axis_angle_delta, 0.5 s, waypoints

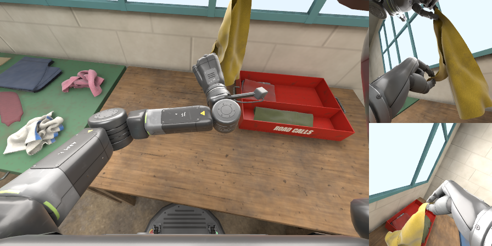R 587 -144 1280, 34 -48 -81, 10 -84 54, 0, tips 14 38 125, 17 53 126, 6 43 71, -10 40 63, -21 39 57. L 547 -83 1066, 89 -2 -45, -42 -37 -83, 0, tips 17 -41 122, 23 -51 124, 6 -45 63, -10 -43 56, -22 -42 51. Base. Head 0 52. Camera 89 0 1369, 58 0 -82, 0 -100 0

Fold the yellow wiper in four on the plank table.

right position: 0.1 0.5 -2.2; rotation: 0.17 0.16 0.97 13.5; gripper: 0.1; thumb: 0.1 0.8 -0.2; index: 0.1 -0.5 -0.1; middle: 0.0 0.0 -0.1; ring: 0.0 0.0 0.0; little: 0.0 0.0 0.0
left position: 0.5 5.0 0.5; rotation: -0.31 0.85 -0.43 9.2; thumb: 0.0 -1.4 -0.6; index: -0.4 1.5 -0.7; middle: 0.0 0.1 0.1; ring: 0.0 0.0 0.0; little: 0.0 0.0 0.0
base: 0.0 0.0 0.0
